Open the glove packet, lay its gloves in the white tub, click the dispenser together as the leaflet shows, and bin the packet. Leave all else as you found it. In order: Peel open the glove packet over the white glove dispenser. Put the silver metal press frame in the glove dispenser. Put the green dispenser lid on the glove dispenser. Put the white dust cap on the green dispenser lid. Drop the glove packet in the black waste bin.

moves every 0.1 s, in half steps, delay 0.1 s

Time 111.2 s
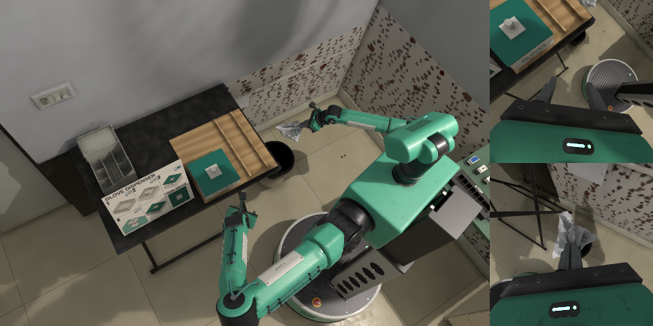C563 R591934522445581519533500595002e706869479 L514873384519582554594500467059e504775278

R502536498e500538500 L502536498e500540500
R502544498e498542500 L502542498e500550498
R502550500e496544498 L502550500e498562496
R500548500e496544498 L502548500e498558498
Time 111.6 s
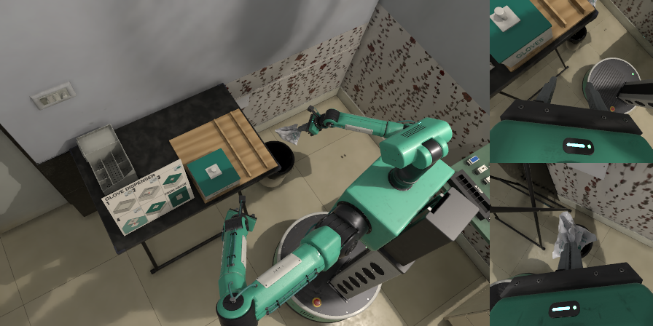C563 R591943522445581519533500595002e706877479 L514882384519582554594500467059e504783278

R500542498e498542500 L500542498e500548498
R502538498e498542500 L500536498e500544500
R502538500e498540500 L502538498e500544500
R500536500e498540500 L504538498e500542500
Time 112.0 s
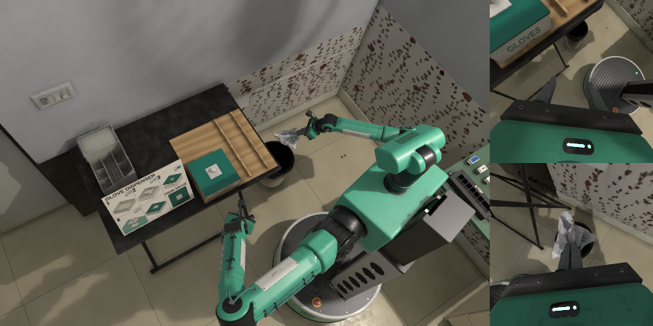C563 R591953522445581519533500595002e706886479 L514892384519582554594500467059e504794277

R500538500e498540500 L502538500e500544500
R502536498e500540500 L502536500e500542500
R502538500e500540500 L502538498e500544498
R502538500e498540502 L502536498e500542500
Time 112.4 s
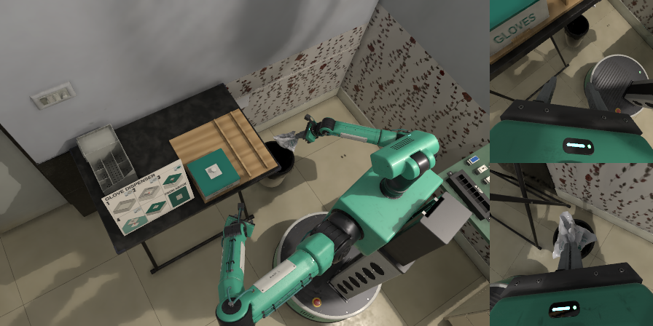C563 R591963522445581519533500595002e706897479 L514902384519582554594500467059e504805277

R500538500e498540502 L502536500e500544500
R500538500e498540500 L502538500e500544500
R500536498e500540500 L502536498e500540500
R502538498e500540500 L500538498e500542500
